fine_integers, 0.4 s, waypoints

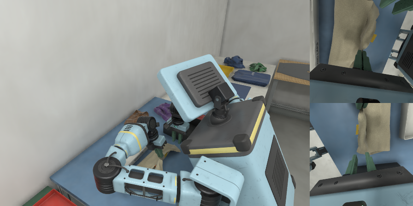R 346 -82 83, 0 2 -100, 100 0 0, 24. L 376 40 61, -27 -17 -95, -96 0 27, 2. Base. Camera -28 707 821, 47 -72 -50, -84 -54 -1
34624,-8215,8270,-22152,-22092,-143,2432,37567,4050,6129,20265,-19694,-1020,186,0,0,0

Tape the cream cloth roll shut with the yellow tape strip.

34626,-8172,8270,-22131,-22104,-121,2432,38323,4055,6418,19902,-19297,-1154,0,-5,-4,-1
